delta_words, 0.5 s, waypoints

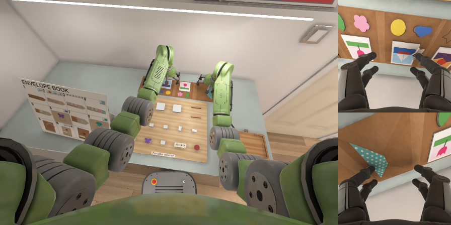R 243 658 578, -2 89 45, -89 -22 40, 86, tips 19 -51 147, 18 51 146, -18 51 146, -18 -51 147. L 2 642 608, 9 96 27, -99 7 9, 86, tips 18 54 147, 18 -49 147, -18 -47 147, -18 47 147. Base. Head 0 60. Camera 691, 0 87 50, 100 0 0

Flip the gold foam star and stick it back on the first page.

R down 4 ccw 1 open 1t501498499i500500500r500500500 L left 12 down 1 away 2 tipaway 0 close 36t500483500i500522500m500521500r500479500 B500500500 E500500
